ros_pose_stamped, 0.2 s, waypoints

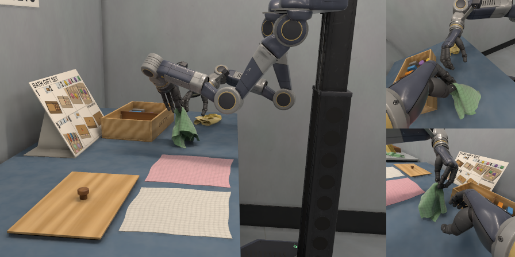R 408 -83 114, 3 54 -84, 89 38 27, 60, tips 15 10 124, 21 84 125, 4 84 125, -13 85 122, -27 87 109. L 459 15 144, -34 -8 -94, -1 100 -9, 0, tips 15 -40 124, 22 -51 126, 4 -52 125, -12 -47 122, -28 -49 109. Base. Camera 262 1563 475, 9 -96 -26, -100 -10 2
right_pose: {position: {x: 0.4077, y: -0.0831, z: 0.1136}, orientation: {x: -0.501, y: -0.819, z: -0.246, w: 0.132}}
right_gripper: {position: 0.0598}
right_thumb: {thumb_x: 0.0153, thumb_y: 0.0095, thumb_z: 0.1243}
right_index: {index_x: 0.0208, index_y: 0.0842, index_z: 0.1252}
right_middle: {middle_x: 0.0039, middle_y: 0.0843, middle_z: 0.1250}
right_ring: {ring_x: -0.0127, ring_y: 0.0846, ring_z: 0.1219}
right_little: {little_x: -0.0275, little_y: 0.0869, little_z: 0.1090}
left_pose: {position: {x: 0.4594, y: 0.0148, z: 0.1436}, orientation: {x: -0.003, y: -0.984, z: 0.044, w: 0.170}}
left_gripper: {position: 0.0000}
left_thumb: {thumb_x: 0.0150, thumb_y: -0.0400, thumb_z: 0.1242}
left_index: {index_x: 0.0219, index_y: -0.0514, index_z: 0.1260}
left_middle: {middle_x: 0.0042, middle_y: -0.0520, middle_z: 0.1251}
left_ring: {ring_x: -0.0123, ring_y: -0.0472, ring_z: 0.1219}
left_little: {little_x: -0.0276, little_y: -0.0493, little_z: 0.1091}
base: {forward: 0.0000, left: 0.0000, turn_left: 0.000}

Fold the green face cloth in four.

right_pose: {position: {x: 0.4203, y: -0.0860, z: 0.1088}, orientation: {x: -0.537, y: -0.779, z: -0.267, w: 0.184}}
right_gripper: {position: 0.0599}
right_thumb: {thumb_x: 0.0154, thumb_y: 0.0092, thumb_z: 0.1243}
right_index: {index_x: 0.0216, index_y: 0.0845, index_z: 0.1252}
right_middle: {middle_x: 0.0038, middle_y: 0.0841, middle_z: 0.1249}
right_ring: {ring_x: -0.0128, ring_y: 0.0844, ring_z: 0.1219}
right_little: {little_x: -0.0275, little_y: 0.0869, little_z: 0.1089}
left_pose: {position: {x: 0.4592, y: 0.0149, z: 0.1438}, orientation: {x: -0.003, y: -0.984, z: 0.044, w: 0.170}}
left_thumb: {thumb_x: 0.0200, thumb_y: -0.0750, thumb_z: 0.1053}
left_index: {index_x: 0.0185, index_y: -0.0291, index_z: 0.1153}
left_middle: {middle_x: 0.0048, middle_y: -0.0425, middle_z: 0.1202}
left_little: {little_x: -0.0276, little_y: -0.0492, little_z: 0.1091}
base: {forward: 0.0000, left: -0.0002, turn_left: 0.000}
